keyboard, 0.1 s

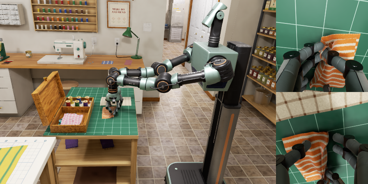R -140 694 1359, -1 100 -2, 100 0 -10, 39, tips 0 -29 145, 12 28 147, -12 28 146. L -140 695 1261, 0 100 2, -99 0 -13, 0, tips 0 7 146, 12 -5 148, -12 -4 148. Base. Camera 1582, 1 40 92, 100 -3 0

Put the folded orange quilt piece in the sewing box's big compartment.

R> f2
